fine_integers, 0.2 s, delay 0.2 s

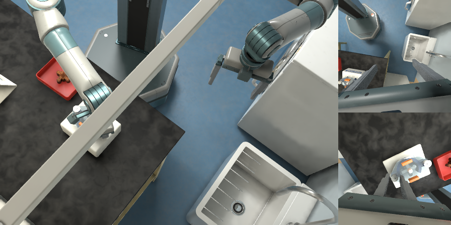R 707 132 128, -1 0 -100, -79 -61 1, 38. L 503 489 335, 1 0 -100, 0 100 0, 128. Camera 1070 331 1282, -40 0 -92, -30 94 13
70734,13154,12813,28129,-13861,-94,3756,50341,48856,33523,-4,31364,-16,12800

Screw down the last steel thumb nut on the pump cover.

70640,13135,19204,28186,-13886,-56,3756,50345,48864,33516,-1,31363,-21,12800
